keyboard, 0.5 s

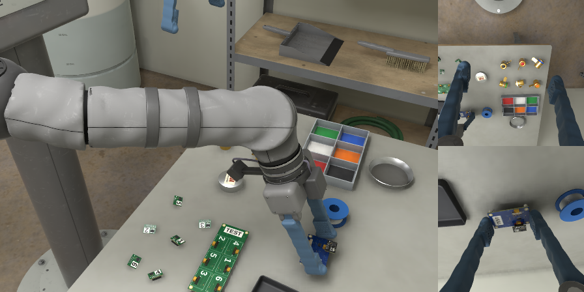R 154 577 430, 39 90 -17, 39 0 92, 58. L -49 338 782, 0 100 0, 59 0 81, 124. Camera 613, -1 65 76, 100 1 0

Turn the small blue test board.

R> a14 f13 w23 e17 x9
